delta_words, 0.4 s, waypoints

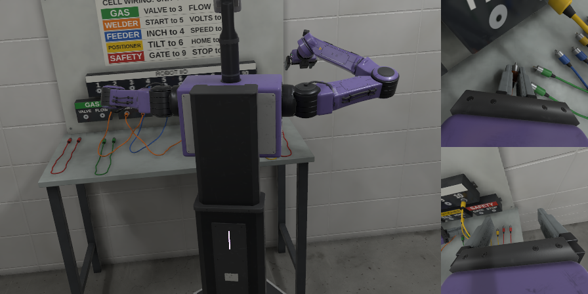R 306 520 1978, -7 59 81, 100 0 8, 94. L -106 807 2062, 50 71 50, 70 0 -71, 15. Base. Camera 1628, -2 41 91, 100 6 0

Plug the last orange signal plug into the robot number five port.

R right 0 L left 86 up 135 near 17 ccw 23 close 14
